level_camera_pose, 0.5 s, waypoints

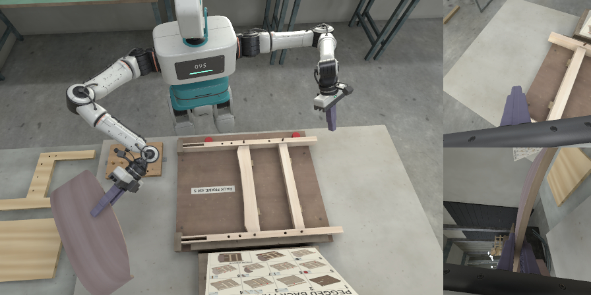R -418 829 202, -63 18 -75, 16 98 11, 11. L 451 852 557, 32 87 -39, -77 -1 -64, 0. Base. Camera 1911, 0 88 48, 100 0 0
R395707301437518425516598511011 L613713389532587461423499436000 B500500500

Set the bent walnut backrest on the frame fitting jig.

R407701304484516403507599515000
